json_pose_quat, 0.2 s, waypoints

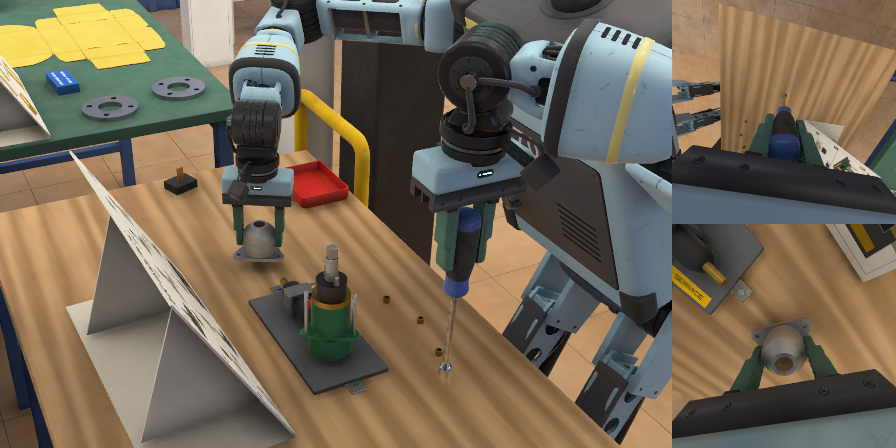R 447 -272 50, 0 0 -100, 87 -50 0, 53. L 437 273 334, 1 0 -100, 100 -1 1, 29. Base. Camera 925 925 849, -39 -76 -51, -89 45 2
{"right": {"position": [0.447, -0.272, 0.050], "rotation": [0.001, 0.866, 0.500, 0.001], "gripper": 0.053}, "left": {"position": [0.437, 0.273, 0.334], "rotation": [0.004, 0.712, 0.702, 0.001], "gripper": 0.029}, "base": [0.000, 0.000, 0.000]}

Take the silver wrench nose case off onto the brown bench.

{"right": {"position": [0.447, -0.273, 0.036], "rotation": [0.001, 0.866, 0.499, 0.002], "gripper": 0.043}, "left": {"gripper": 0.000}}
